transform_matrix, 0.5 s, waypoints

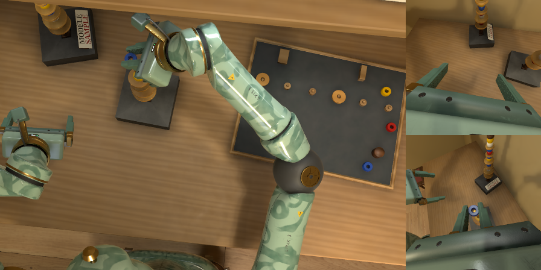R 627 52 319, 14 69 -71, 98 -20 0, 21. L 504 248 218, 64 24 -73, 8 -97 -24, 110. Base. Camera 323 -120 1154, 19 2 -98, 10 -100 0
right matrix: 0.139 0.981 0.138 0.627 0.694 -0.196 0.693 0.052 0.706 -0.001 -0.708 0.319; gripper: 0.021
left matrix: 0.765 0.081 0.639 0.504 -0.096 -0.967 0.237 0.248 0.637 -0.243 -0.731 0.218; gripper: 0.110
base: 0.000 0.000 0.000

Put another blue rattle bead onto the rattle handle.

right matrix: 0.138 0.982 0.133 0.627 0.697 -0.191 0.691 0.052 0.703 -0.002 -0.711 0.269; gripper: 0.018
left matrix: 0.770 0.083 0.633 0.505 -0.092 -0.967 0.238 0.248 0.632 -0.242 -0.737 0.218
